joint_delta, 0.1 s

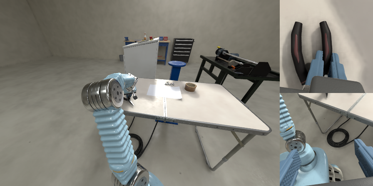R joints -46 -8 -21 97 33 82 114, 322 -39 967, -12 83 -55, 99 7 -11, 94. L joints 15 -4 -33 101 -39 44 46, 304 670 722, 12 49 -87, 97 -24 0, 15. Torso joints 248. Camera 21 75 1172, 47 70 -54, 83 -56 0

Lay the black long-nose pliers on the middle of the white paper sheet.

L496496505485504520493485
